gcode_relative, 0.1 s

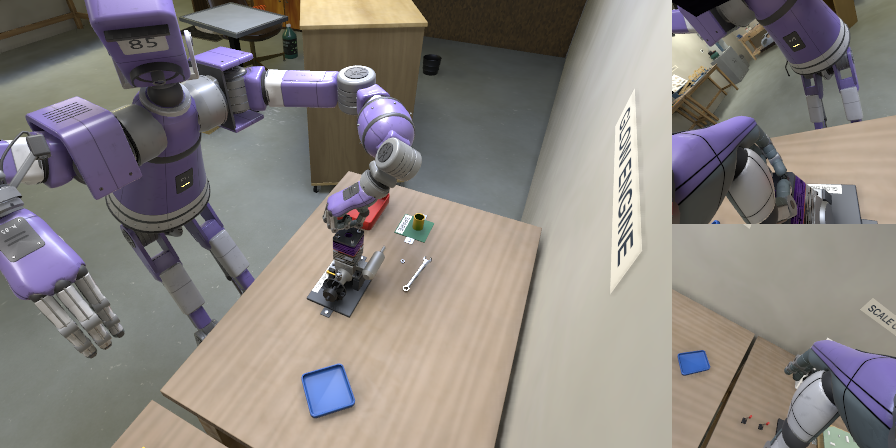R 447 -382 385, 0 0 -100, 100 0 0, 96, tips 15 -12 123, 21 106 124, 4 106 125, -13 107 122. L 471 119 157, 0 1 -100, 75 66 1, 0, tips 17 -34 106, 18 -56 109, 6 -43 74, -10 -40 66. Base. Camera 876 -425 796, -46 58 -68, 79 61 -1

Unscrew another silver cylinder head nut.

T2 G91 G1 X0.8 Y0.3 Z-0.1 A0.1 B0.0 C10.7 S0.0
T2 M100 (thumb) 0.0 -1.9 -1.2
T2 M100 (index) 0.5 1.7 -1.4
